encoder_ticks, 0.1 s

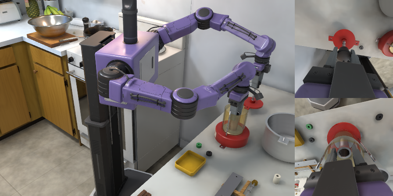R joints 85 10 97 73 45 117 44, 537 19 954, 0 0 -100, 34 94 0, 50. L joints 119 35 46 71 -32 -90 29, 611 294 983, 0 0 -100, -35 -94 0, 40. Torso joints 744. Base. Camera 528 -1101 1662, -29 81 -51, 94 34 0
3018,2157,3153,2881,2558,3374,2548,50,3402,2447,2574,2855,1683,1027,2373,40,744,0,0,2048

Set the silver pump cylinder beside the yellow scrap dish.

3018,2158,3153,2883,2558,3374,2549,10,3404,2448,2574,2856,1683,1026,2374,30,744,0,0,2048
